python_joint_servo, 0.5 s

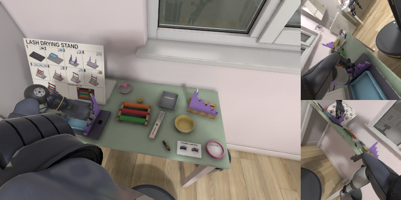R joints -38 62 -51 138 -56 -25 65, 149 -103 -10, 21 26 -94, 60 72 34, 96, tips 15 -13 123, 24 106 124, 6 106 125, -10 40 66, -21 40 59. L joints -41 30 54 115 92 -92 -98, 236 449 55, 27 3 -96, -29 95 -5, 1, tips 15 -37 124, 27 -53 125, 5 -53 125, -10 -43 56, -22 -42 51. Torso joints 706. Base. Head 33 51. Camera 113 38 611, 52 34 -78, 54 -84 0
right.servo_j([-0.657, 1.084, -0.893, 2.405, -0.976, -0.428, 1.129])
right.gripper.move(0.096)
right.move_thumb(0.015, -0.013, 0.123)
right.move_index(0.024, 0.106, 0.124)
right.move_middle(0.006, 0.106, 0.125)
right.move_ring(-0.010, 0.040, 0.066)
right.move_little(-0.021, 0.040, 0.059)
left.servo_j([-0.715, 0.522, 0.941, 2.012, 1.604, -1.603, -1.710])
left.gripper.move(0.001)
left.move_thumb(0.015, -0.037, 0.124)
left.move_index(0.027, -0.053, 0.125)
left.move_middle(0.005, -0.053, 0.125)
left.move_ring(-0.010, -0.043, 0.056)
left.move_little(-0.022, -0.042, 0.051)
torso.move(0.706)
base.move(0.000, 0.000, 0.000)
head.move(0.575, 0.898)

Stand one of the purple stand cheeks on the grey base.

right.servo_j([-0.646, 1.083, -0.905, 2.411, -0.955, -0.438, 1.108])
right.move_thumb(0.015, -0.012, 0.123)
right.move_ring(-0.010, 0.041, 0.065)
left.servo_j([-0.711, 0.516, 0.912, 1.980, 1.585, -1.595, -1.737])
left.gripper.move(0.000)
left.move_thumb(0.020, -0.073, 0.105)
left.move_index(0.020, -0.037, 0.118)
left.move_middle(0.005, -0.034, 0.114)
torso.move(0.705)
head.move(0.572, 0.899)
